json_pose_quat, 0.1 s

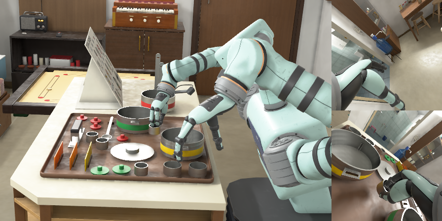R 457 -252 53, 5 7 -100, 56 83 9, 0, tips 13 32 104, 20 44 105, 5 44 105. L 386 429 267, 0 0 -100, -87 -50 0, 81, tips 13 10 103, 18 -89 104, 3 -90 105. Base. Camera 485 1281 640, -3 -94 -33, -100 2 5
{"right": {"position": [0.457, -0.252, 0.053], "rotation": [0.012, 0.292, 0.955, 0.042], "gripper": 0.000, "thumb": [0.013, 0.032, 0.104], "index": [0.020, 0.044, 0.105], "middle": [0.005, 0.044, 0.105]}, "left": {"position": [0.386, 0.429, 0.267], "rotation": [0.002, -0.866, 0.499, 0.000], "gripper": 0.081, "thumb": [0.013, 0.010, 0.103], "index": [0.018, -0.089, 0.104], "middle": [0.003, -0.090, 0.105]}, "base": [0.000, 0.000, 0.000]}

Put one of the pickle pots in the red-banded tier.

{"right": {"position": [0.469, -0.266, 0.090], "rotation": [0.014, 0.303, 0.952, 0.041], "thumb": [0.015, 0.047, 0.098], "index": [0.018, 0.037, 0.102], "middle": [0.004, 0.037, 0.101]}}
